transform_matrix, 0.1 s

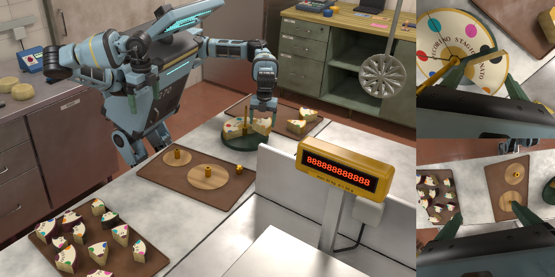R 320 -424 364, 0 0 -100, 0 100 0, 110. L 539 82 97, -1 0 -100, 96 26 -1, 85. Base. Camera 1150 -1347 1003, -45 71 -54, 85 53 -1
right matrix: -1.000 -0.001 0.003 0.320 -0.001 1.000 0.000 -0.424 -0.003 0.000 -1.000 0.364; gripper: 0.110
left matrix: -0.264 0.964 -0.007 0.539 0.965 0.264 0.001 0.082 0.003 -0.007 -1.000 0.097; gripper: 0.085
base: 0.000 0.000 0.000

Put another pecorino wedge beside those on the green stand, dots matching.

right matrix: -1.000 -0.001 0.002 0.320 -0.001 1.000 -0.001 -0.424 -0.002 -0.001 -1.000 0.364
left matrix: -0.268 0.963 -0.003 0.539 0.963 0.268 0.002 0.082 0.003 -0.002 -1.000 0.078; gripper: 0.082
